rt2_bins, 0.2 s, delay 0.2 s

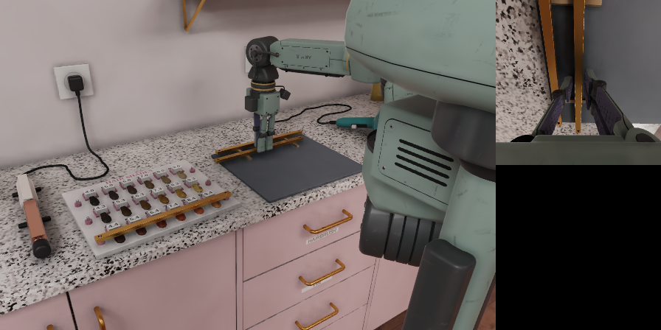R 796 -199 36, 0 0 -100, -100 3 0, 20. Base. Camera 0 416 476, 73 -52 -45, -58 -82 1

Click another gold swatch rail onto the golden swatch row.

0 128 128 128 128 128 128 253 128 128 128
